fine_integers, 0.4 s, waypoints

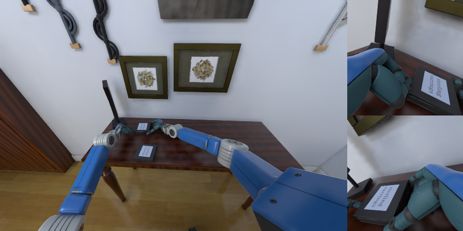R 771 -28 12, 25 88 -41, 96 -27 0, 70, tips 14 -13 122, 16 100 125, 6 44 74. L 764 83 27, 35 -74 -57, -90 -43 0, 0, tips 21 -44 81, 17 -50 125, 6 -43 74. Base. Head -16 35. Camera 138 -24 550, 78 -22 -58, -27 -96 0
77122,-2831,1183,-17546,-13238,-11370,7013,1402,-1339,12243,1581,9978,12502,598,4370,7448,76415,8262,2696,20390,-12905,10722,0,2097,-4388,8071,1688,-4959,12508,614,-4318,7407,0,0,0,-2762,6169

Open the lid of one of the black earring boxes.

77224,-2833,1168,-17568,-13221,-11384,5455,1622,-177,12555,1527,9031,12689,606,4369,7469,76284,8041,4016,20428,-12887,10717,0,2112,-4426,8097,1710,-4731,12469,618,-4301,7460,-5,-1,0,-2762,6169
